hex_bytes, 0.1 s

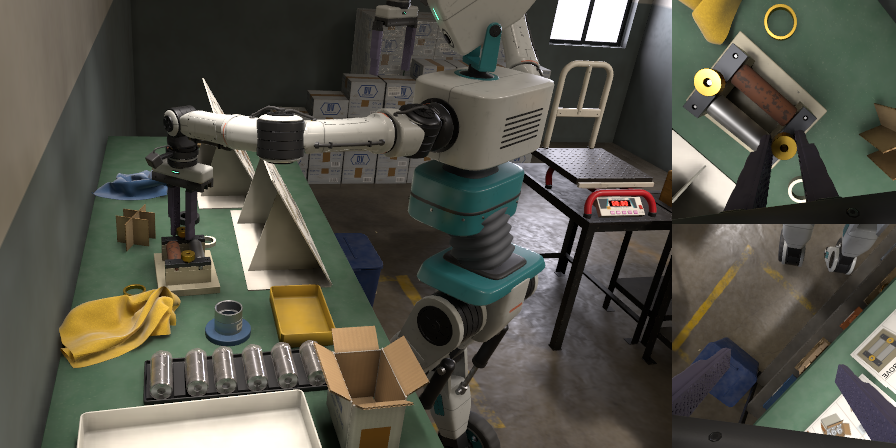R 185 372 1817, 0 100 0, -69 0 -73, 128. L -289 680 1326, -1 100 0, -92 0 38, 28. Base. Camera 769, 4 43 90, 100 -9 0

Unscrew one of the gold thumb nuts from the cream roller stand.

800800800800800800000800800800800800800AA8800800800
